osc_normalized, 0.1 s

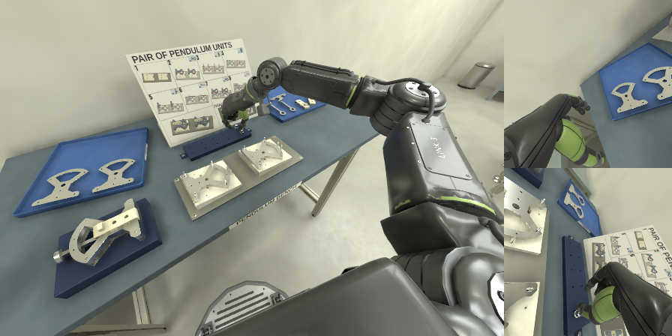R 599 -138 72, 29 -6 -96, 37 93 5, 13, tips 15 27 125, 15 66 126, 6 43 74, -9 40 66, -22 39 59. L 420 480 181, 1 0 -100, -96 -26 -1, 80, tips 15 1 124, 24 -95 125, 7 -94 125, -10 -40 66, -22 -39 60. Base. Camera 97 -25 408, 64 -22 -74, -33 -94 0

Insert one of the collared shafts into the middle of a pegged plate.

[0.038, -0.045, -0.020, -0.010, -0.016, 0.059, 0.73, 0.000, 0.000, 0.000, 0.000, 0.000, 0.000, 0.000, 0.000, 0.000, 0.000, 0.000, 0.000, 0.000, 0.000, 0.000, 0.000, 0.000, 0.000, 0.000, 0.000, 0.000, -0.67, 0.000, 0.000, 0.000, 0.000, 0.000, 0.000, 0.000, 0.000, 0.000, 0.000, 0.000, 0.000, 0.000, 0.000, 0.000, 0.000, 0.000, 0.000]
